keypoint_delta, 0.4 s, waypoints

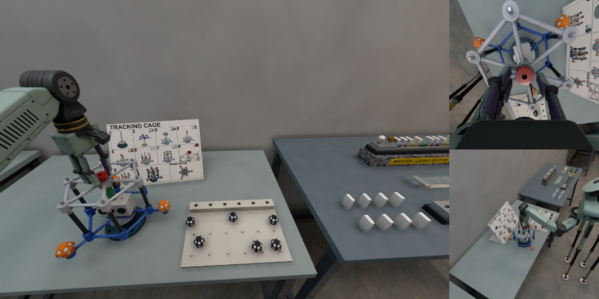R -376 331 377, 0 100 0, 18 0 98, 48. Base. Camera 581, 0 55 83, 100 0 0

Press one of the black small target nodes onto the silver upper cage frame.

R501487501500501504499501495 B500500500
